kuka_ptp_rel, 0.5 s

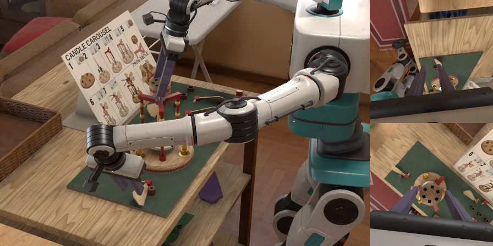R joints 103 -6 -85 67 -91 89 -126, 508 119 254, 25 10 -96, 35 -94 -1, 80. L joints 92 56 -101 41 -54 98 65, 499 458 142, -9 -50 -86, 99 -17 0, 34. Torso joints 363. Base. Camera 119 1633 1109, 17 -83 -53, -98 -20 0

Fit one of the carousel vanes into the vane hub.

R: PTP_REL {A1 1.16, A2 -0.40, A3 0.69, A4 -1.13, A5 0.74, A6 1.06, A7 -0.16}
L: PTP_REL {A1 1.45, A2 -1.25, A3 -1.46, A4 6.36, A5 -3.11, A6 -2.95, A7 7.99}
L: GRIP(37.6)
